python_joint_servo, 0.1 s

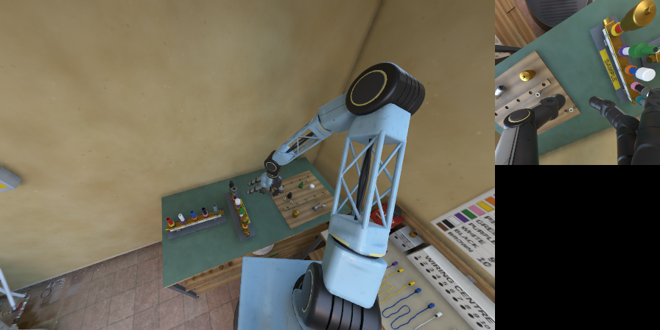R joints 18 44 35 124 -56 28 -21, 583 109 261, 2 1 -100, 14 99 1, 42, tips 0 -34 176, 30 123 159, 0 32 178, -30 124 157. Torso joints 733. Base. Head 3 47. Camera 20 207 1104, 68 4 -73, 5 -100 0
arm.servo_j([0.312, 0.767, 0.613, 2.157, -0.972, 0.494, -0.372])
arm.gripper.move(0.042)
arm.move_thumb(0.000, -0.034, 0.176)
arm.move_index(0.030, 0.123, 0.159)
arm.move_middle(0.000, 0.032, 0.178)
arm.move_ring(-0.030, 0.124, 0.157)
torso.move(0.733)
base.move(0.000, 0.000, 0.000)
head.move(0.054, 0.820)

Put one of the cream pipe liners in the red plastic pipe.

arm.servo_j([0.416, 0.799, 0.616, 2.151, -1.030, 0.498, -0.591])
arm.gripper.move(0.043)
arm.move_index(0.030, 0.125, 0.156)
